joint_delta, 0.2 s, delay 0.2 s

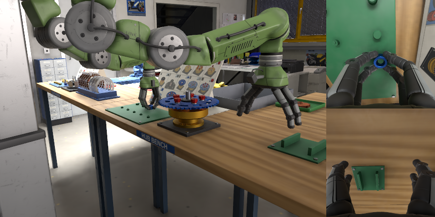R joints 28 -15 77 43 131 133 22, 459 -402 961, 0 -1 -100, 16 99 -1, 126, tips 19 -81 143, 18 80 143, -18 81 143, -18 -81 143. L joints 4 22 26 47 39 -117 -163, 600 240 874, 0 1 -100, 95 -30 -1, 10, tips 18 12 147, 18 -14 147, -18 -13 147, -18 13 147. Torso joints 791. Base. Camera -272 -695 1183, 70 67 -25, 69 -72 -3

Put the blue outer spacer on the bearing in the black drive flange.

Rt500499500i500501500m500500500r500500500 L500500500500500500500490t500488494i500517492m500517492r500484492
